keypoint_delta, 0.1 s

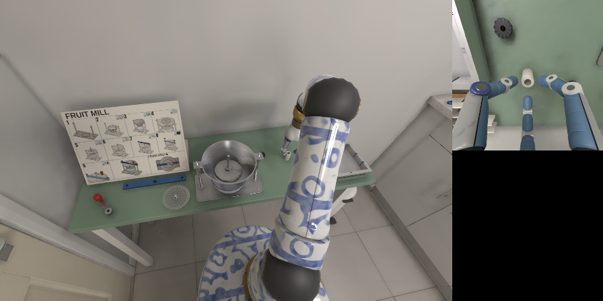R 278 668 566, -1 100 0, -94 -1 33, 38, tips 0 -27 146, 23 13 147, -23 14 147. Base. Head -11 50. Camera 1548, 0 77 64, 100 0 0

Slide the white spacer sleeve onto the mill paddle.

R500516497505501498496501501t500500500i500500500m500500500 B500500500
